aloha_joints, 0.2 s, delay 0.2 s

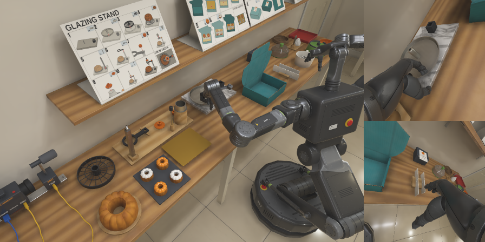R joints 15 139 40 131 114 -61 67, 402 -177 190, 0 0 -100, 100 0 0, 96, tips 15 -12 123, 21 106 124, 4 106 125, -13 107 122, -28 104 102. L joints 98 107 -69 106 105 -71 -10, 393 519 51, -10 -4 -99, -98 18 9, 39, tips 15 -25 124, 25 -79 127, 13 -78 126, -10 -40 66, -21 -39 60. Torso joints 114. Base. Camera -599 1041 987, 68 -24 -69, -33 -95 0
[1.708, 1.871, -1.205, 1.849, 1.832, -1.235, -0.174, 0.40, 0.015, -0.025, 0.124, 0.025, -0.079, 0.127, 0.013, -0.078, 0.126, -0.010, -0.040, 0.066, -0.021, -0.039, 0.060, 0.263, 2.421, 0.705, 2.292, 1.988, -1.059, 1.169, 1.00, 0.015, -0.012, 0.123, 0.021, 0.106, 0.124, 0.004, 0.106, 0.125, -0.013, 0.107, 0.122, -0.028, 0.104, 0.102, 0.114, 0.000, 0.000, 0.000]

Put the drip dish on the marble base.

[1.692, 2.042, -1.211, 2.093, 1.785, -1.203, 0.058, 0.26, 0.015, -0.024, 0.124, 0.023, -0.061, 0.123, 0.005, -0.044, 0.113, -0.010, -0.040, 0.066, -0.021, -0.039, 0.060, 0.271, 2.420, 0.709, 2.296, 1.991, -1.063, 1.171, 1.00, 0.015, -0.012, 0.123, 0.021, 0.106, 0.124, 0.004, 0.106, 0.125, -0.013, 0.107, 0.122, -0.028, 0.104, 0.102, 0.114, 0.000, 0.000, 0.001]
